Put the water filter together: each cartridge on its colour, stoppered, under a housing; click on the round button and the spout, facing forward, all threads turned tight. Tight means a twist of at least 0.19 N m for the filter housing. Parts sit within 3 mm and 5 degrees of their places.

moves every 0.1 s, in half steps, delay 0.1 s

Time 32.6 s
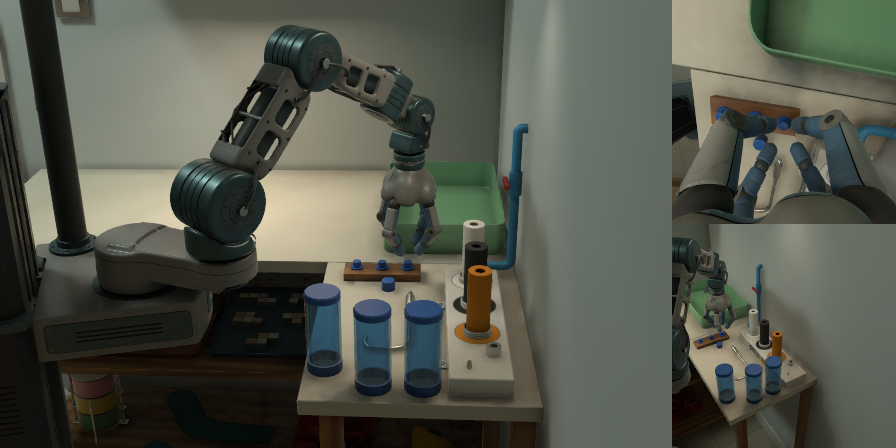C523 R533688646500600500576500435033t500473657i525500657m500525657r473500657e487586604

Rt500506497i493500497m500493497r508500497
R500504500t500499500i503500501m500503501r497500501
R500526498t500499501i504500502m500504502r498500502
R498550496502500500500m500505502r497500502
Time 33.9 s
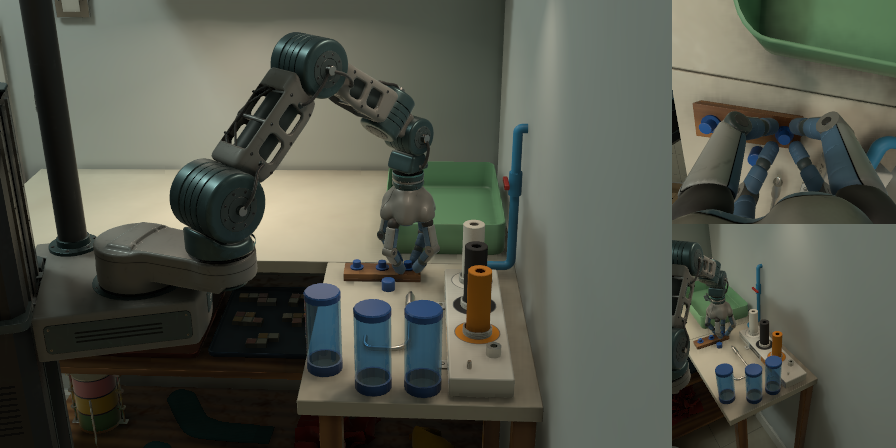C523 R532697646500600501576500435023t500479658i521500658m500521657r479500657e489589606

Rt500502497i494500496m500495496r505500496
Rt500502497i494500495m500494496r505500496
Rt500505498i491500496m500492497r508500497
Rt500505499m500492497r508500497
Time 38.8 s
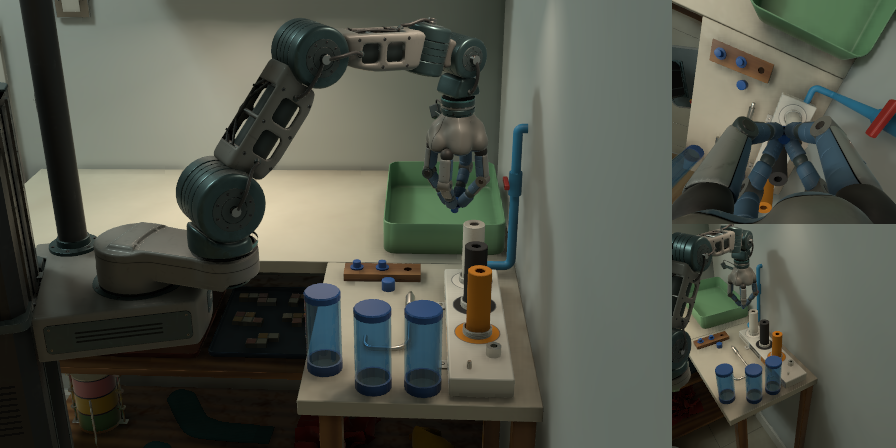C523 R554657628500600501589501454010t500486657i515500657m500515657r485500657e490582594

R534512474e524520492
R513510491500498498500e510514495
hold
R500502500
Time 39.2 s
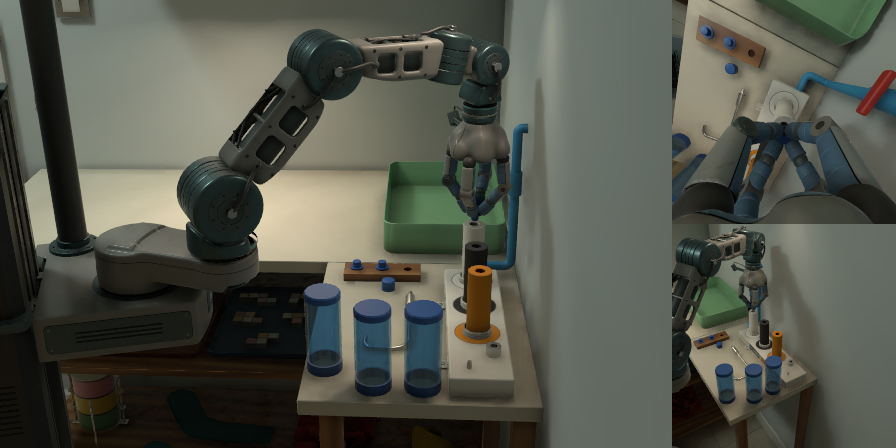C523 R561659622500600501590501456010t500486657i515500657m500515657r485500657e496586592

hold
hold
Rt500513493i480500489m500481489r519500489
R498506500498500500500t500517490i475500485m500476485r524500485
R496510500m500475485
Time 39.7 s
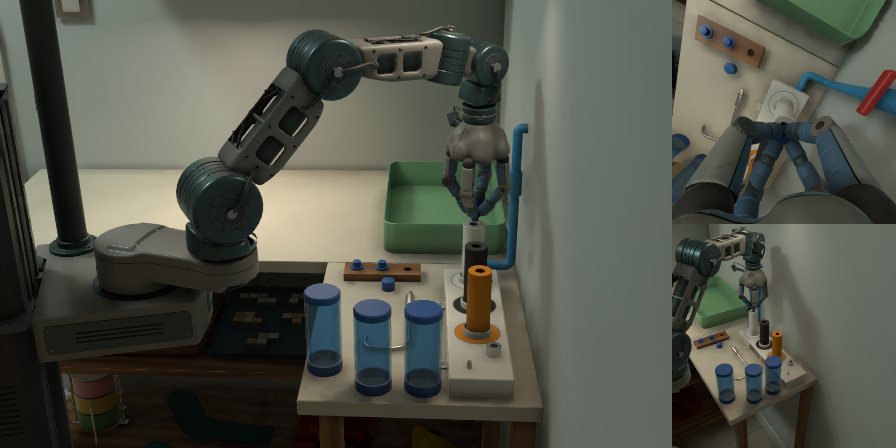C523 R561659622500600501590501456010t500486657i515500657m500515657r485500657e495586592

R498512502r524500485
R500510500
R500512500
R498512500
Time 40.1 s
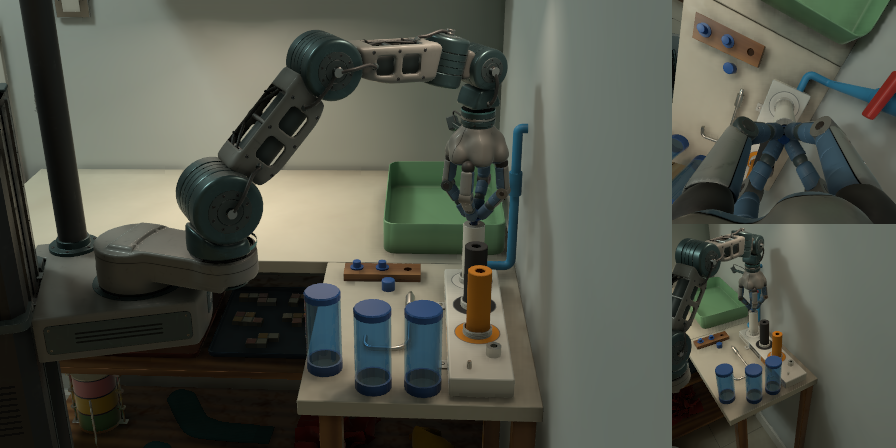C523 R560661623500600500590500456009t500486657i514500657m500515657r486500657e496586592

R498512500
R500512500
R500512500
R500512500
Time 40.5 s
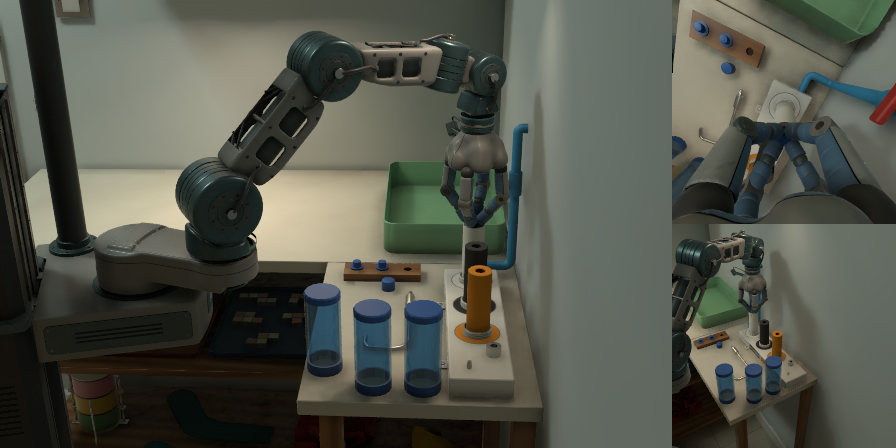C523 R560664623500600500590500456009t500486657i514500657m500515657r486500657e496587592

R500518500
R500522500
R500526500
R502502500
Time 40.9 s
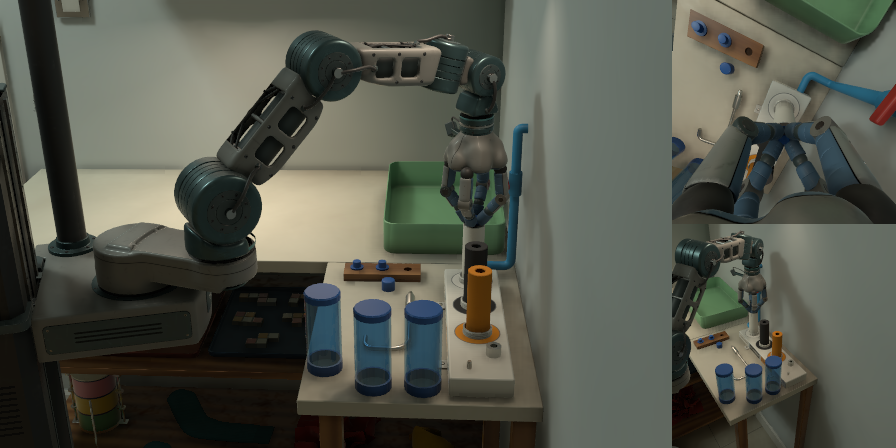C523 R560664623501600501590500456009t500486657i514500657m500515657r486500657e496586592

hold
R502502500500500500500
hold
hold
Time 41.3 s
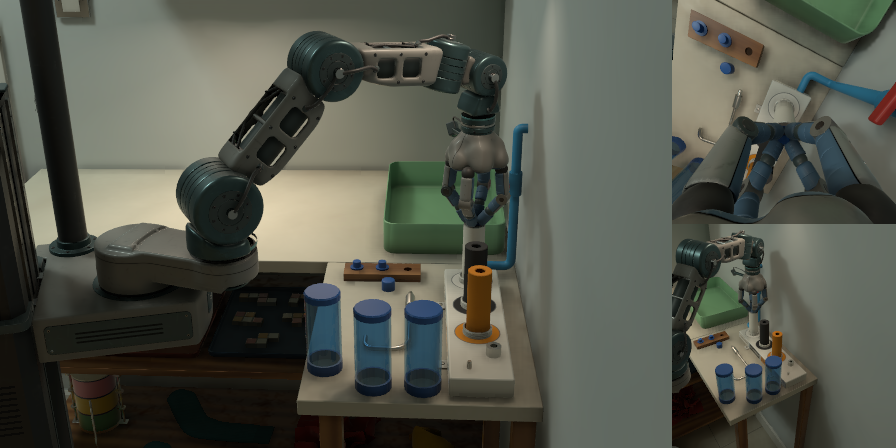C523 R560664623500600500590500456009t500486657i514500657m500515657r486500657e496587593

hold
R500504498t500508496i487500493m500487493r513500493
Rt500499500i501500500m500499500r501500500
Rt500498500i502500500m500502500r498500500
R500502500t500496500i504500500m500504500r496500500
Rt500491500i509500500m500509500r491500500
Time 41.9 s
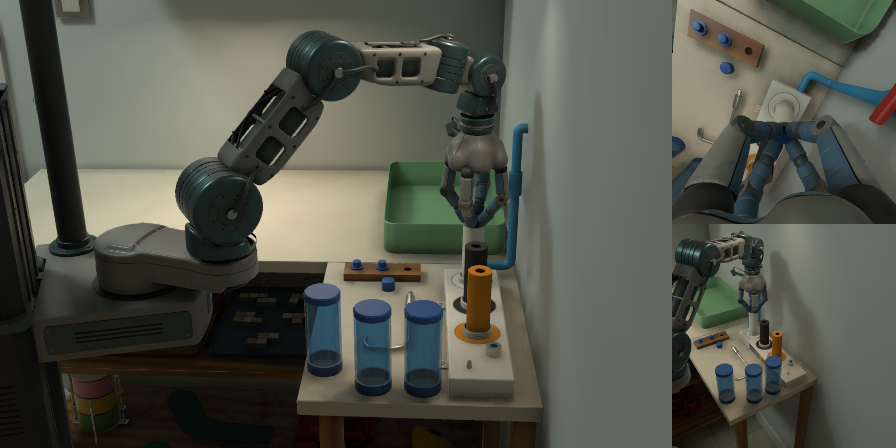C523 R560664623500600500590500456013t500484657i517500657m500516657r484500657e496586592

Rt500490500i510500500m500511500r489500500
Rt500494500m500511500r492500500
Ri503500500m500508500r497500500
Rm500505500
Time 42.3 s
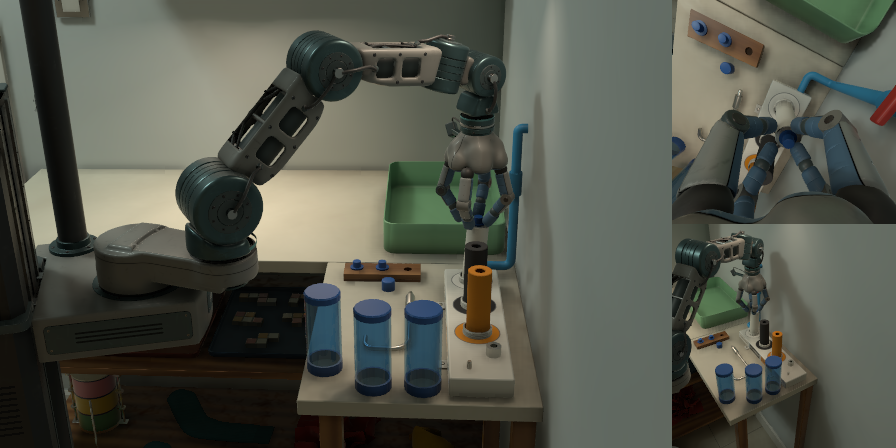C523 R560664623500600500590500456033t500475657i526500657m500527657r474500657e496586592

Ri499500500m500499500
Rm500496500
hold
hold
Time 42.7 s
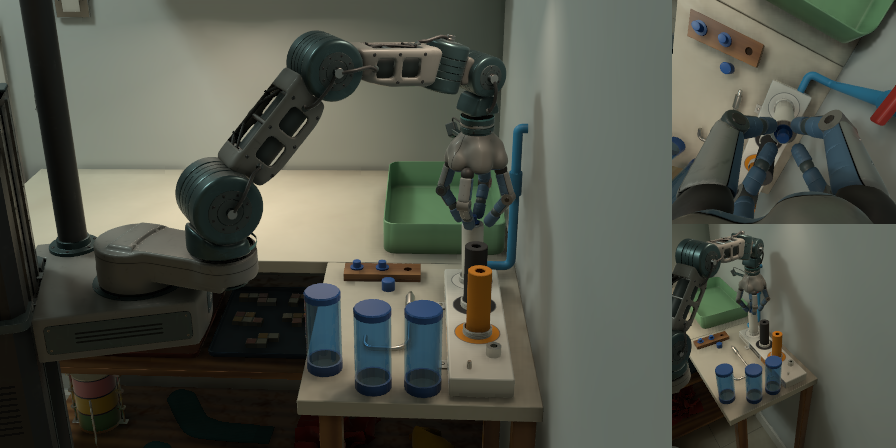C523 R560664623500600500590500456033t500475657i525500657m500527657r474500657e496586592

Rm500499501
hold
R500496500
R496476502
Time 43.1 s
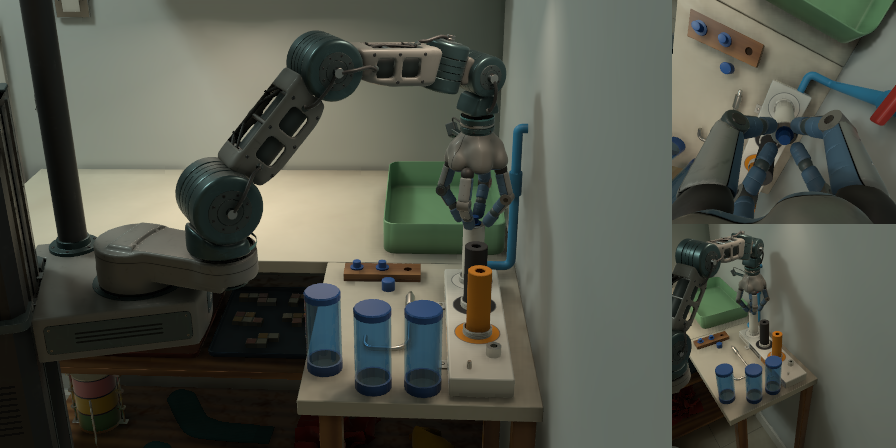C523 R560664623500600500590500456032t500475657i525500657m500526658r474500657e496586592

R488456507500502500500
R461456522500506500500
R434472540498508500500
R417492549498510502500
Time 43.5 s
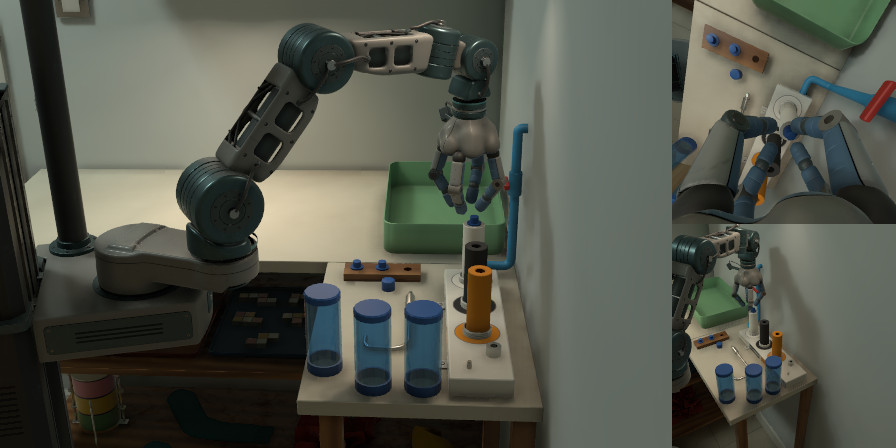C523 R555657626500600500589500454032t500475657i525500657m500526658r474500657e492583593

R415506551500510502500
R417518549500510502500
R419528547500510500500
R423542547500510500500
